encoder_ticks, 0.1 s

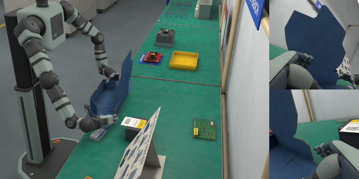R joints 45 36 70 26 -48 -65 -16, 486 -243 42, -30 85 -44, 94 34 1, 81, tips 13 -10 103, 18 89 104, 3 89 105, -11 90 102. L joints 43 31 50 58 -79 -19 -22, 424 85 85, -2 -100 -6, -95 3 -30, 81, tips 8 11 102, 18 -89 104, 3 -90 105, -9 -90 102. Torso joints 836. Base. Camera 932 -1543 940, -20 86 -47, 97 23 2
2565,2454,2848,2340,1506,1313,1864,81,13,-10,103,18,89,104,3,89,105,-11,90,102,2532,2406,2617,2709,1144,1828,1795,81,8,11,102,18,-89,104,3,-90,105,-9,-90,102,836,0,0,2048

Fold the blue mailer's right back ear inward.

2574,2405,2907,2278,1618,1232,1775,81,13,-10,104,18,89,104,3,89,105,-11,90,102,2517,2400,2626,2688,1152,1824,1816,81,9,11,102,18,-89,105,4,-90,105,-19,-88,103,836,0,0,2048
